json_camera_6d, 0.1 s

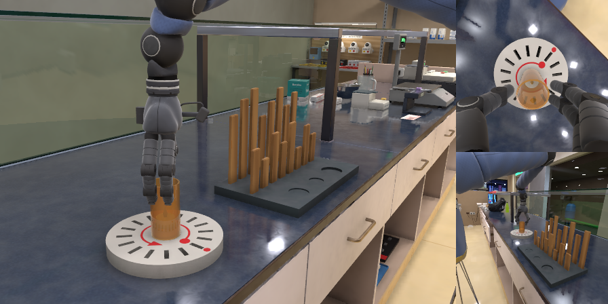R -124 65 810, -2 97 25, -3 25 -97, 67, tips 0 -46 176, 15 44 178, -15 44 178. Base. Camera 423, 2 -96 -28
{"arm": {"position": [-0.124, 0.065, 0.810], "rotation": [0.999, 0.031, -0.022, -0.029, 0.250, -0.968], "gripper": 0.067, "thumb": [0.000, -0.046, 0.176], "index": [0.015, 0.044, 0.178], "middle": [-0.015, 0.044, 0.178]}, "base": [0.000, 0.000, 0.000]}

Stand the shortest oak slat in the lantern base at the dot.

{"arm": {"position": [-0.123, 0.063, 0.808], "rotation": [0.999, 0.030, -0.022, -0.029, 0.250, -0.968], "gripper": 0.068, "thumb": [0.000, -0.046, 0.176], "index": [0.015, 0.044, 0.178], "middle": [-0.015, 0.045, 0.178]}, "base": [0.000, 0.000, 0.000]}
